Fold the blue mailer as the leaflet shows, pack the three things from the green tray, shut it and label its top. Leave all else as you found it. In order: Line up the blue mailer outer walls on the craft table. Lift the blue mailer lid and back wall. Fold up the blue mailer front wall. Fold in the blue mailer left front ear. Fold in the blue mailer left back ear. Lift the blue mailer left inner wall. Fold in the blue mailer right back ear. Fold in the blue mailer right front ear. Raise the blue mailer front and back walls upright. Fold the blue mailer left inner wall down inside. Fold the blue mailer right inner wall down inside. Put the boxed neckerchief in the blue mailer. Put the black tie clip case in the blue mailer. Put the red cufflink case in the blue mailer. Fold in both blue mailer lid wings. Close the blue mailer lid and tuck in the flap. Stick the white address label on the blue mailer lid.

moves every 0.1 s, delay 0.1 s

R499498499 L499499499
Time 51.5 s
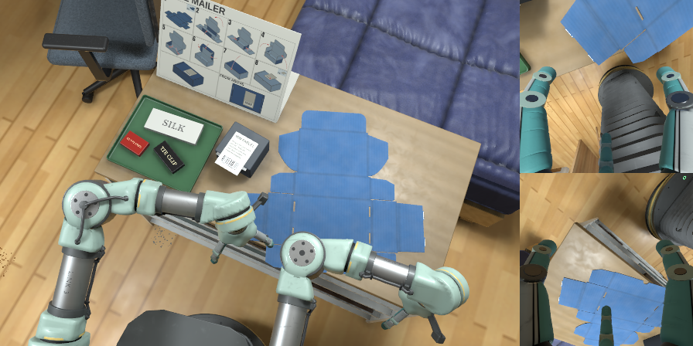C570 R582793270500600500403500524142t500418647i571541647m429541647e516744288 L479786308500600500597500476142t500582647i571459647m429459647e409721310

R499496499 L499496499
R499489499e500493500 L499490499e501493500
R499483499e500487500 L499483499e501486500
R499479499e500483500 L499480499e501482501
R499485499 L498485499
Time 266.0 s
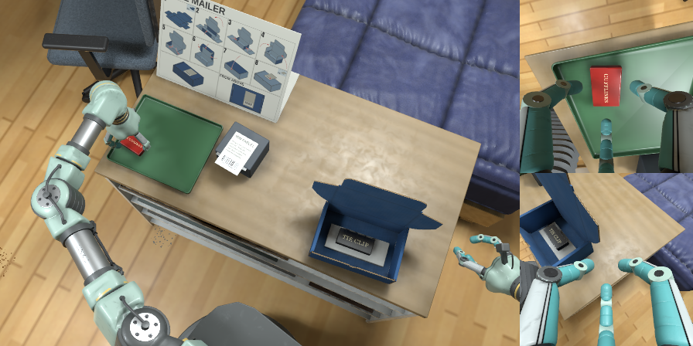C570 R619782298464569562592536514039t500472647i524514647m476514647e610751199 L399814387500600500507500600075t500545646i539477646m460477647e378753319

L500521499
L501512499
hold
hold
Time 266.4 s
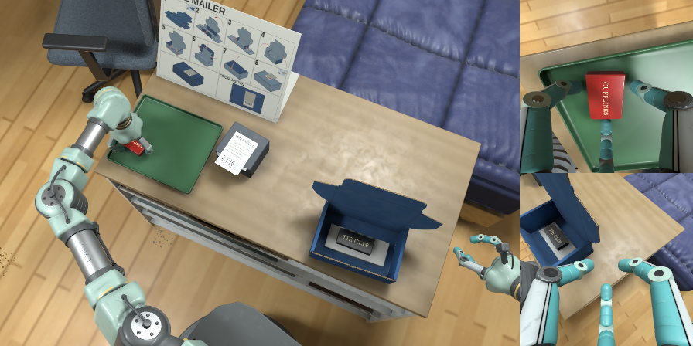C570 R619782298464569562592536514039t500472647i524514647m476514647e610751199 L399822387500600500507500600075t500545646i539477646m460477647e379755319

Lt500496500i497502500m504502499
Lt500495500i496503500
Lt500495500m504503500
Lt500495500i496502500m504502500
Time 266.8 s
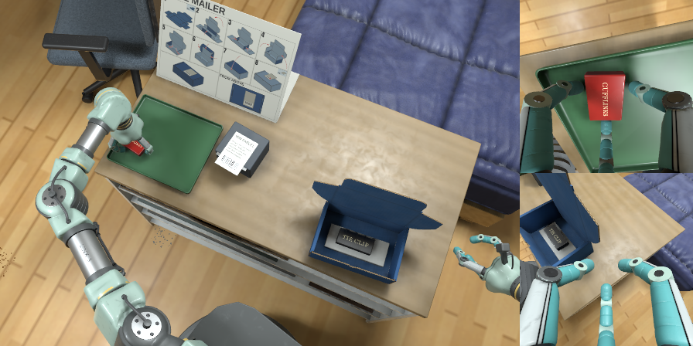C570 R619782298464569562592536514039t500472647i524514647m476514647e610751199 L399822387500600500507500600070t500542646i537478646m463478646e379755319

Lt500495500i496502500m504502500
Lt500495500i496502500m504502500
Lt500495500i496502500m504502500
Lt500498500i500500501m500501500
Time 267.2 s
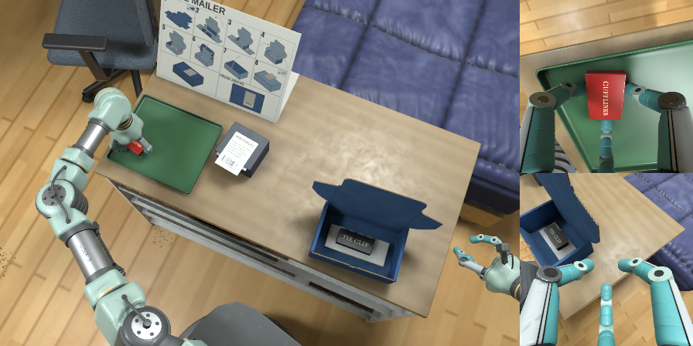C570 R619782298464569562592536514039t500472647i524514647m476514647e610751199 L399822387500600500507500600058t500536647i533481646m467481647e379755319

Lt500497499i496503499m504503499
Lt500493498i490506497m509506497
Lt500490497i487508496m513507496
hold
hold
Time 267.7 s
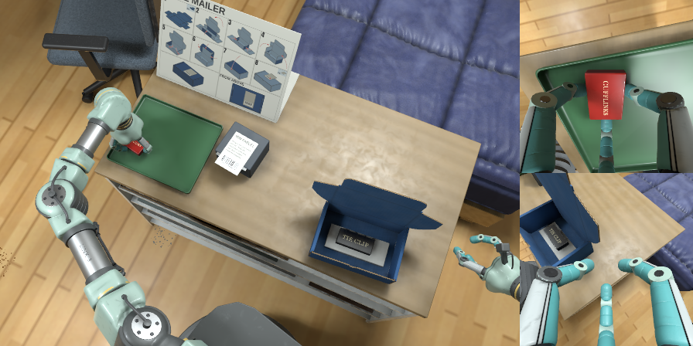C570 R619782298464569562592536514039t500472647i524514647m476514647e610751199 L399822387500600500507500600055t500534646i531482646m469482646e379755319

Lm511506497
hold
L501498498
L502498498500499500500
hold
L501498498
hold
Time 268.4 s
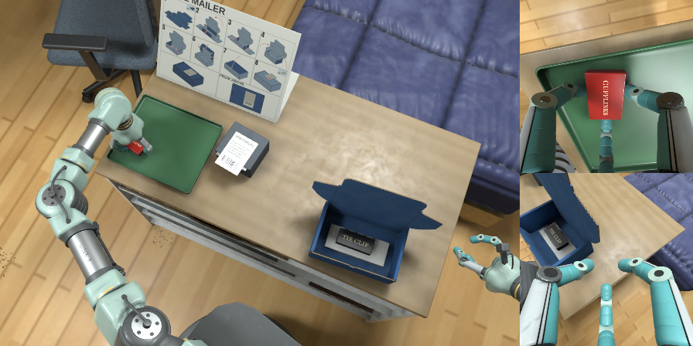C570 R619782298464569562592536514039t500472647i524514647m476514647e610751199 L399822387500600500507500600055t500534646i531482646m469482646e379755319

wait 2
L500494499
L500489499
L500478499
L500470498
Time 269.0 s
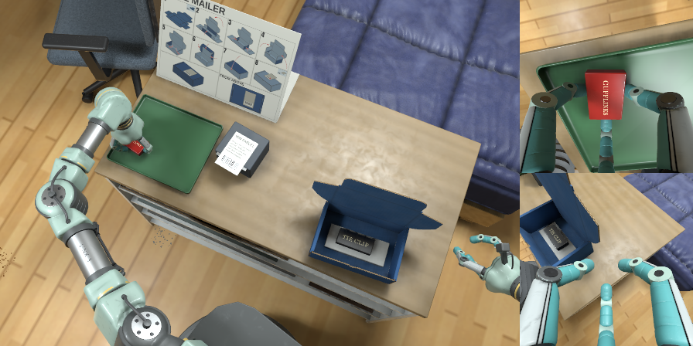C570 R619782298464569562592536514039t500472647i524514647m476514647e610751199 L399821387500600500506500600055t500534646i531482646m469482646e379755319

L500474498
L500484498
hold
hold
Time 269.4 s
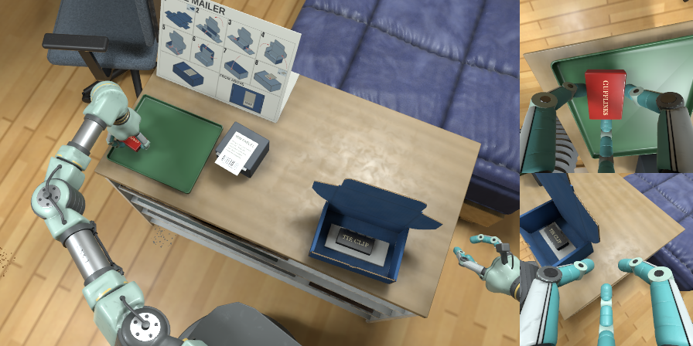C570 R619782298464569562592536514039t500472647i524514647m476514647e610751199 L399814387500600500506500600055t500534646i531482646m469482646e378753319

hold
hold
L520493489
L539488478
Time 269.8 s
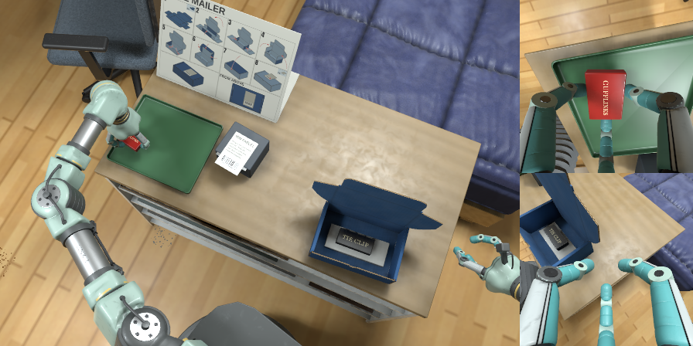C570 R619782298464569562592536514039t500472647i524514647m476514647e610751199 L400813386500600500506500600055t500534646i531482646m469482646e378752319

L555484469501499500500
L558482466
L559482465500498500500
L559483465
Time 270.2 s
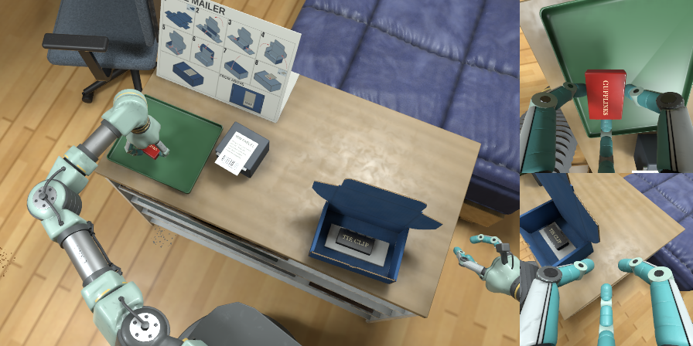C570 R619782298464569562592536514039t500472647i524514647m476514647e610751199 L417809377500600501506499600055t500534646i531482646m469482646e377751318

L559483465499498500500
L559483465
L560483466500498499500
L560484466500497499500
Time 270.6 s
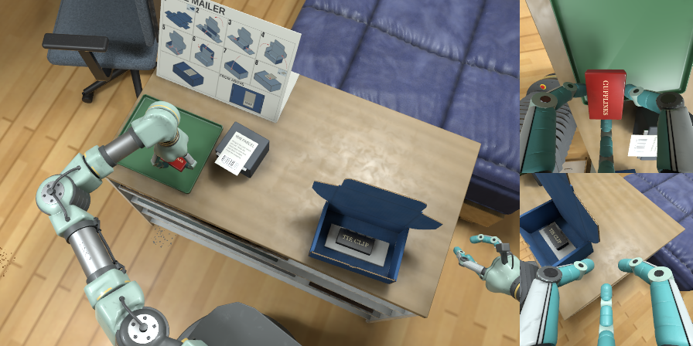C570 R619782298464569562592536514039t500472647i524514647m476514647e610751199 L437803366499600500504500600055t500534646i531482646m469482646e381752321

L560485466i489508497
L560486466499497500500
L560487466499497500500
L561487467499496500500
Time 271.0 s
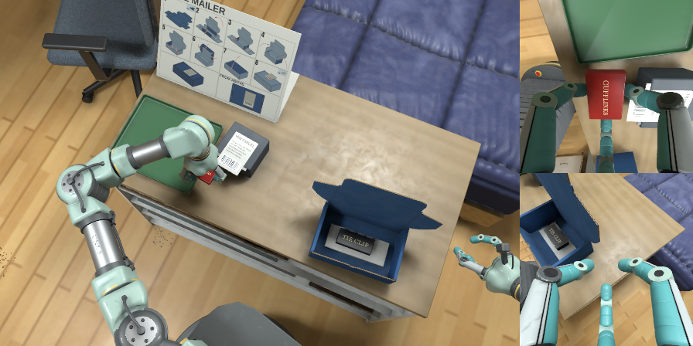C570 R619782298464569562592536514039t500472647i524514647m476514647e610751199 L458799355500600500501500600055t500534646i532482646m470482646e392752328

L561488467500496500500
L562489468500496500500
L561490468500497500500
L562491469500497499500
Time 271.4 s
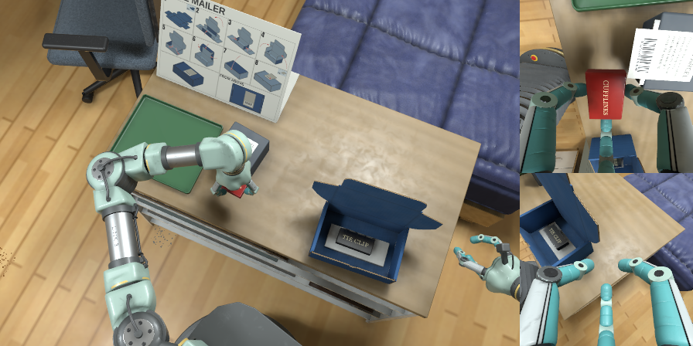C570 R619782298464569562592536514039t500472647i524514647m476514647e610751199 L479795344500600500496500600055t500534646i532482646m470482646e408750334

L562493470500497499500
L563495471500496499500
L563497471500496500500
L563498471500496500500
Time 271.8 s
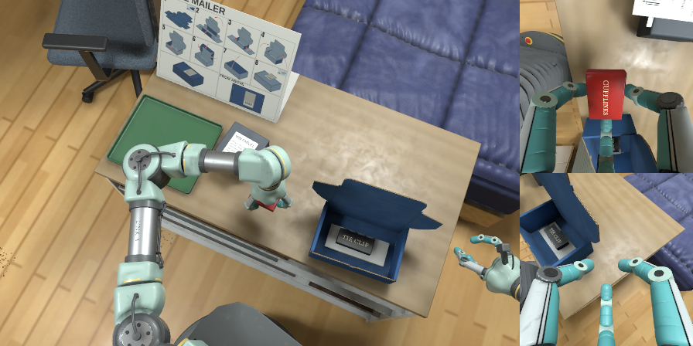C570 R620782298464569562592536514039t500472647i524514647m476514647e610751198 L503794333500600500492500600055t500534646i532482646m470482646e434746338

L563501471500497500500
L563503473500497499500
L563506474500497499500
L563509475500496499500
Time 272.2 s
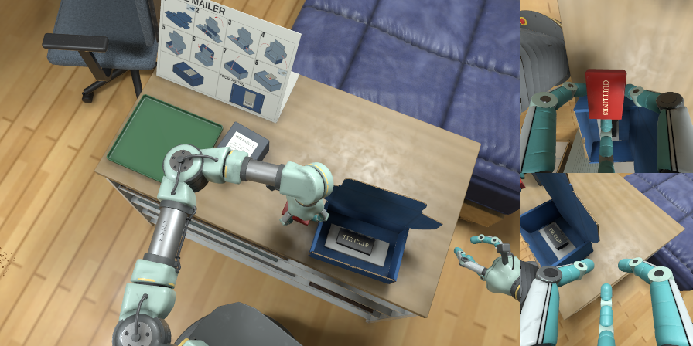C570 R620782298464569562592536514039t500472647i524514647m476514647e610751198 L522794325499600500488500599055t500534646i532482646m470482646e451745337

L561513475e563513477
L559516476500497499500e559517474
L557520477500497499500e558520470
L554524479
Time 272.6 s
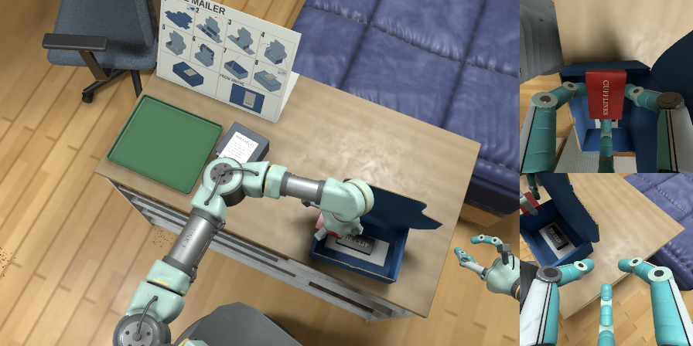C570 R620782298464569562592536514039t500472647i524514647m476514647e610751198 L544799317499600500485500599055t500534646i532482646m470482646e472747330

L547526482501498499500
L537526485501498499500
L522523491
L510520495
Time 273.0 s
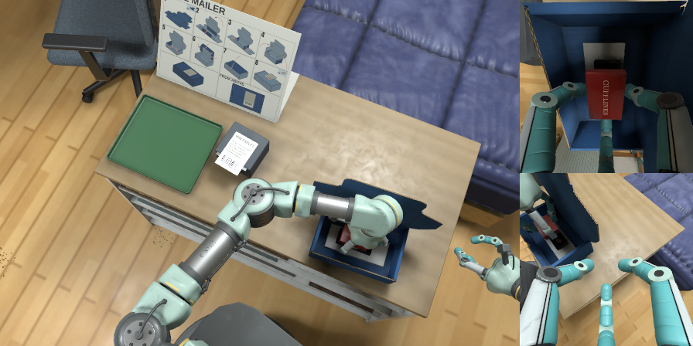C570 R620782298464569562592536514039t500472647i524514647m476514647e610751198 L561810311499600500482500598055t500534646i532482646m470482646e491755318

L501515499
L499511500
L498506500
hold
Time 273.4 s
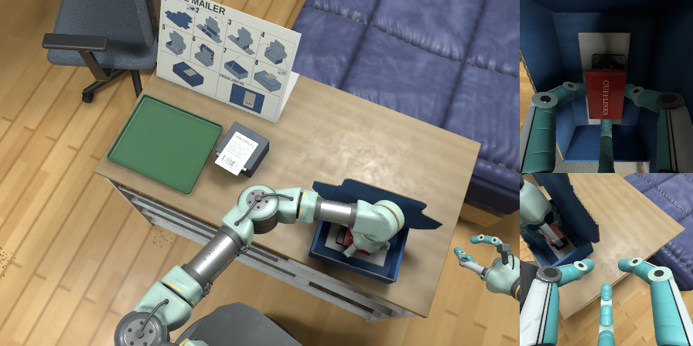C570 R620782298464569562592536514039t500472647i524514647m476514647e610751198 L561814311500600500481500598055t500534646i532482646m470482646e491758317

hold
hold
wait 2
L497498500
hold
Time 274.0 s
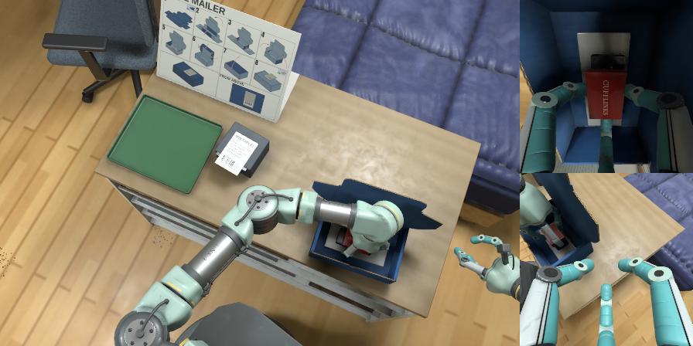C570 R620782298464569562592536514039t500472647i524514647m476514647e610751198 L561815311500600500482500598055t500534646i532482646m470482646e491759317

L497498501
hold
L498499500
hold
hold
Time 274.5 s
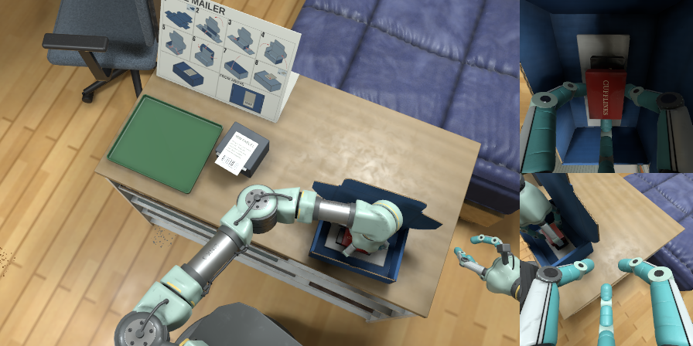C570 R620782298464569562592536514039t500472647i524514647m476514647e610751198 L561815311500600500482500598055t500534646i532482646m470482646e490759317

Lt500495499i493505498m506504499
Lt500499500i499501500m501501500
Lt500501500i501499500m499499500
Lt500502500i502499500m498499500
Lt500503500i503498500m497498500
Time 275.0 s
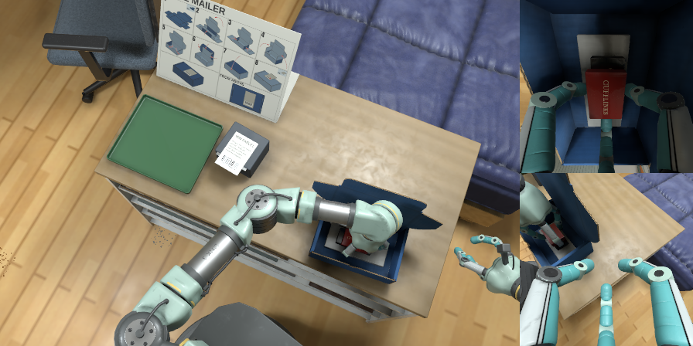C570 R620782298464569562592536514039t500472647i524514647m476514647e610751198 L561815311500600500481500598059t500536646i533481646m468481646e490759317

Lt500504500i503498500m497498500
Lt500504500i502499500
Lt500503500m498499500
hold
Lt500501500
L498493500t500501500i501499500
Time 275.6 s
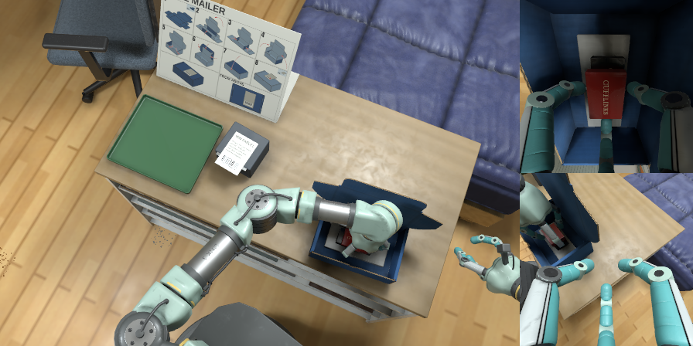C570 R620782298464569562592536514039t500472647i524514647m476514647e610751198 L561815311500600500482500598066t500541646i536480646m465479646e490759317

L498479500m499500500
L494468500500501497500t500498500i498501500m502501500
L483466499500502491500t500494499i493504499m506504499
L471471499500504484500t500499500i499500500m500500501
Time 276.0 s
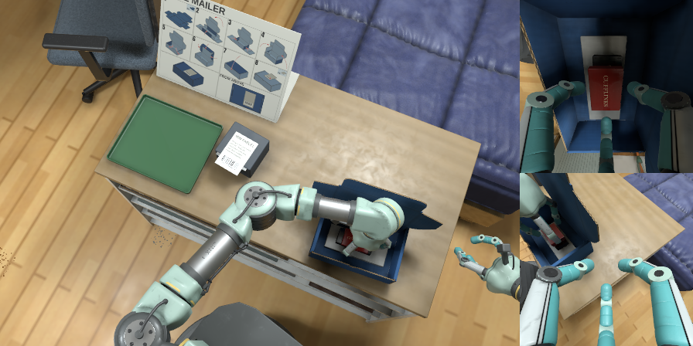C570 R620782298464569562592536514039t500472647i524514647m476514647e610751198 L560808311502600500482500598065t500541646i535480646m465480646e490755318

L461473502500505480500t500496499i495503499m505503499
L457473506501505478500t500500501i500500501m500500501
L456471510501505478500t500497500i495503500m505503499
L456471514501505478500t500497501i498501501m502501501e428519521
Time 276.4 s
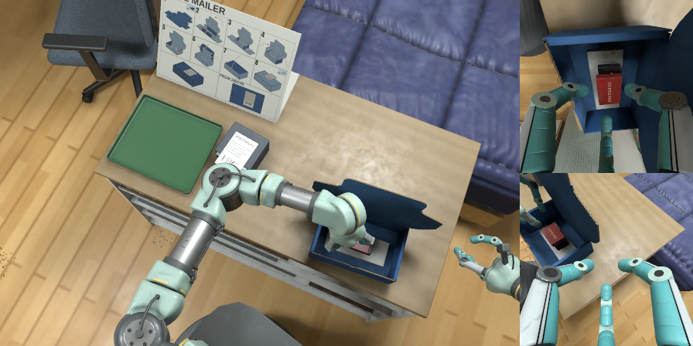C570 R619782298464569562592536514039t500472647i524514647m476514647e610751198 L549799312525597501488503599057t500537646i531482646m468482646e471756330

L455470519501505478500t500497499i496502499m504502499e427521515
L453470524502505478500t500499500i499501500m500500501e424522509
L452470530503505478500t500499500i498501500m501501500
L452472534503505478500t500495500i495503499m505503499
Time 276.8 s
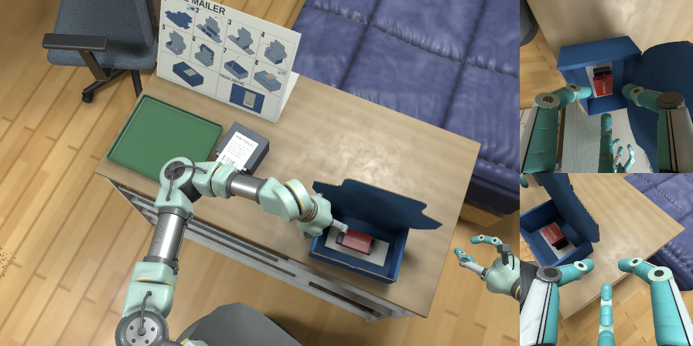C570 R620782298464569562592536514039t500472647i524514647m476514647e610751198 L535789319549587500494503600051t500534646i528484646m471483646e446762336

L454475538503504478500t500496500i498501500m503502500
L457479539503504478500t500496500i498501500m503502500
L463483539504504478500i498501500m502501500
L469488537504504478500i500500501m501500501e447524479
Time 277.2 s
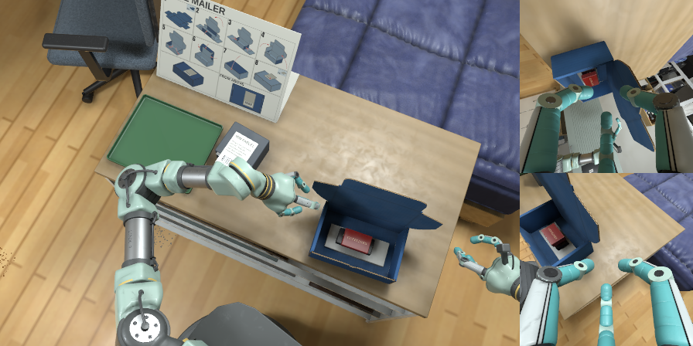C570 R619782298464569562592536514039t500472647i524514647m476514647e610751198 L519780333572569500500500600042t500529646i525485646m475486646e413770332

L477492533504503478500t500498500i498501500m502501500e459526478
L484495526504502481500t500499500i500500501m501500500
L491497516503501488500t500498500i497502499m504502499
Lt500500501i500500501m499500500
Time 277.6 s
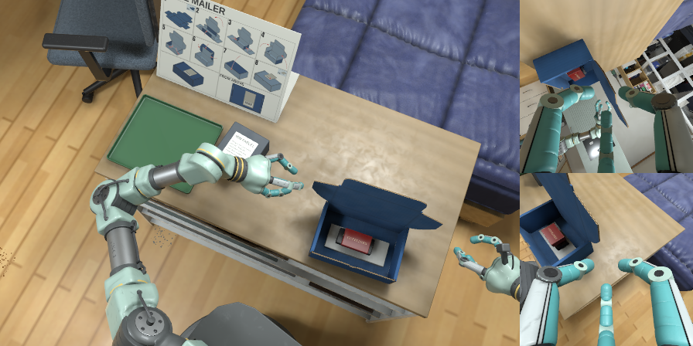C570 R619782298464569562592536514039t500472647i524514647m476514647e610751199 L513778342585553500503496600040t500528646i524486647m476486646e402776327

Li501500500m499500500
Lt500501500
hold
hold
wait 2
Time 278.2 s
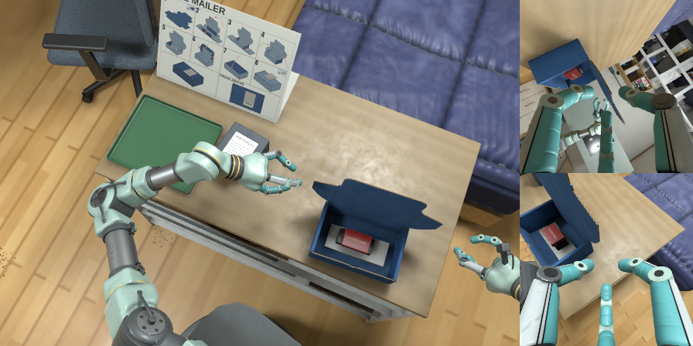C570 R619782298464569562592536514039t500472647i524514647m476514647e610751199 L512778343586551500503495600040t500528646i525486646m476486646e400777325

L500499498
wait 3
L500499499
R499498498 L501499500 B500499501
R500499497500501500500 L502498500500501500500 B499498503
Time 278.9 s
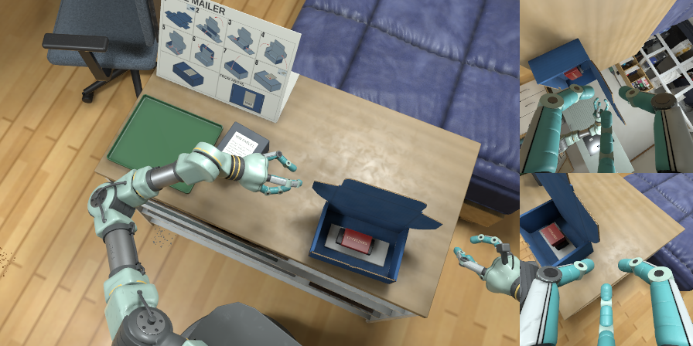C570 R619782298464569562592536514039t500472647i524514647m476514647e610751199 L513778343586551500503495600040t500528646i525486646m476486646e401777325

R500499496 L503498501 B499496505
R501499495500502500500 L503498501500502500500 B499495507
R501498494 L505498501500502500500 B499494509
R502499493500502500500 L506499502500503500500 B498493510
